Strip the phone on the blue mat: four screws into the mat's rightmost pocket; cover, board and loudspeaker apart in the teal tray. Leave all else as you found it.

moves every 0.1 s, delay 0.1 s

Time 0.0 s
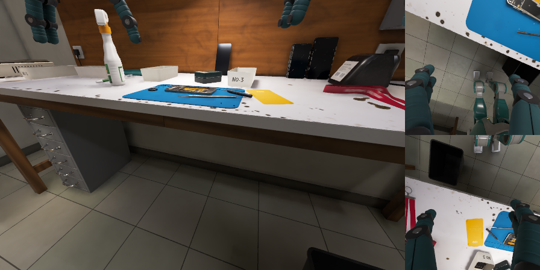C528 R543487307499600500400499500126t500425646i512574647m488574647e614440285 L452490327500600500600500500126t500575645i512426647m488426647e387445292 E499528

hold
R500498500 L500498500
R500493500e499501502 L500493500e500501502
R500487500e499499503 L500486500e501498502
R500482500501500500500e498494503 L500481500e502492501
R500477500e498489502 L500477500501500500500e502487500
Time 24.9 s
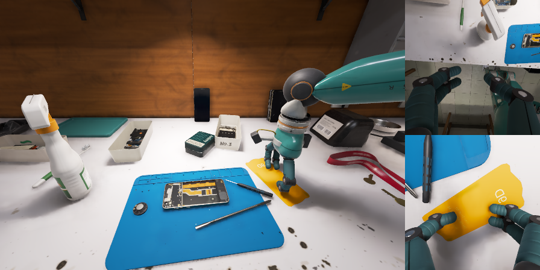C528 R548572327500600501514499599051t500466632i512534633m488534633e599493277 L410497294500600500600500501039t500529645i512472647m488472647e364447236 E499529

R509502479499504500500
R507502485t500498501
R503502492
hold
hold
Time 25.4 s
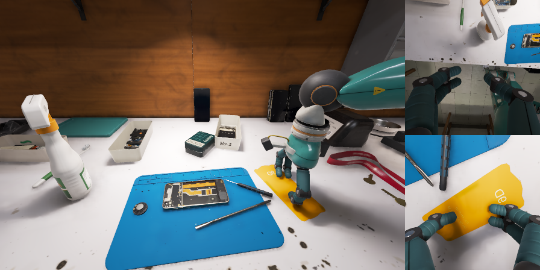C528 R551572320500600500519500598051t500466632i512534633m488534633e606492273 L410497294500600500600500501039t500529645i512472647m488472647e364447236 E499529

R499494500
R497486501
R488475511
R478469520500501499500t500501499
R471465526
R471467527500500500500
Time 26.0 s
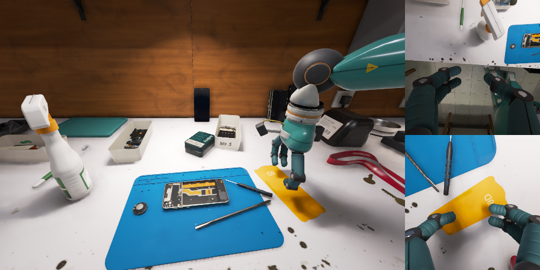C528 R546563324500600500519500598052t500464632i512534633m488534633e602488277 L410497294500600500600500501039t500529645i512472647m488472647e364446236 E499529

R473476529500498500500
R474487531500497500500
R473492533500496500500
R473492534501496500500
R474492534501497500500
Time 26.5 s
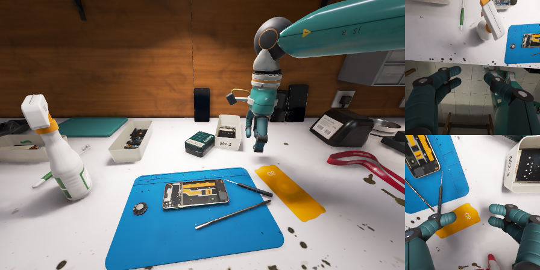C528 R531551340500600499515501599051t500465632i512534633m488534633e584484288 L410497294500600500600500501039t500529645i512472647m488472647e364447236 E499529

R476493531501497500500
R485496519
hold
R501501501
R501500500500500500500
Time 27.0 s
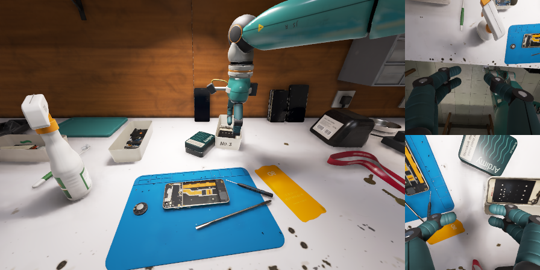C528 R521548352500600500511500599051t500465632i512534633m488534633e566481292 L410497294500600500600500501039t500529645i512472647m488472647e364447235 E499529

hold
hold
R498507508500501500500t500504498i500496498m500496498
R497513516t500505498i500495498m500495498
R495515518501502499500i500496498
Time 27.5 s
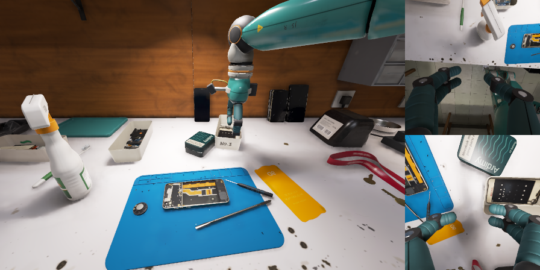C528 R521549353500600500512500599050t500466631i512533633m488533633e563482292 L410497294500600500600500501039t500529645i512472647m488472647e364446235 E499529

R495514517501502499500i500497499m500497499
R497513510t500502500i500495500m500495500
R499511503t500504499i500499499m500499499
R500510501t500507498i500497498m500497498
R500510501t500501499i500498499m500499499
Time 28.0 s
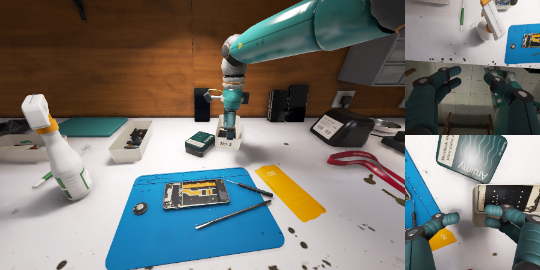C528 R519557360501600500514500599038t500472629i512527631m488527631e545483291 L410497294500600500600500501039t500529645i512472647m488472647e364447236 E499529

R500506501t500503499i500495499m500495499
Rt500505498i500493498m500493498
R500500500t500500501i500500501m500500501
Rm500502502
Rm500503502
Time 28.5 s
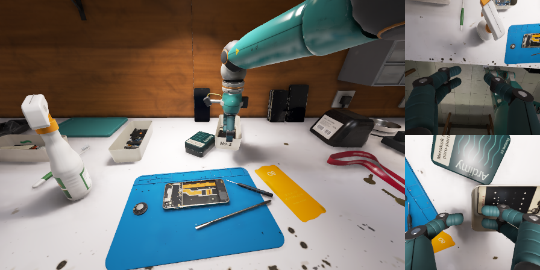C528 R519559360501600500514500599026t500478627i512521629m488521629e541484290 L410497294500600500600500501039t500529645i512472647m488472647e364446235 E499529

hold
R500502500
R500504500
R499505500
R500504500e489501497
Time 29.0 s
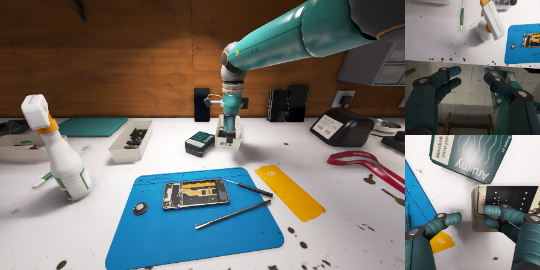C528 R519560360501600500514500599032t500475629i512524630m488524631e540485290 L410497294500600500600500501039t500529645i512472647m488472647e364447235 E499529

R500504499e497502499
R500505499e507503501
Re507502501
Re502501499
R500500500e499500499
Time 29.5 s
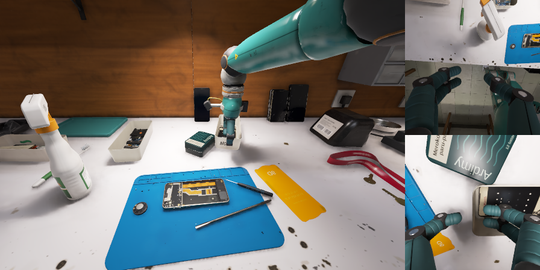C528 R519562359501600500514500599032t500475629i512524630m488524631e539485290 L410497294500600500600500501039t500529645i512472647m488472647e364446236 E499529

Re499500499
hold
hold
Rt500506500i500496500m500496500
Rt500507500i500495500m500495500
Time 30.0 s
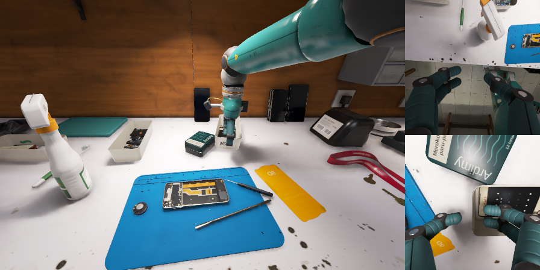C528 R519562359501600500514500599032t500475629i512524630m488524631e539486290 L410496294500600500600500501039t500529645i512472647m488472647e364446235 E499529

Ri500495500m500495500
Ri500495500m500495500
Ri500495500m500495500
Rt500501500i500495500m500495500
Rt500502500i500495500m500495500
